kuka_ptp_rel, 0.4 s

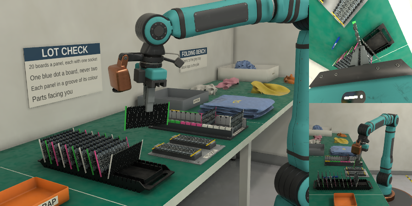R joints -70 -6 105 -7 77 -9, 271 506 189, 13 2 -99, -98 17 -12, 4. Camera -524 1111 407, 77 -61 -20, -63 -78 -3

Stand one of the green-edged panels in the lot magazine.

PTP_REL {A1 8.05, A2 -3.52, A3 3.18, A4 1.23, A5 0.99, A6 16.74}
GRIP(0.0)
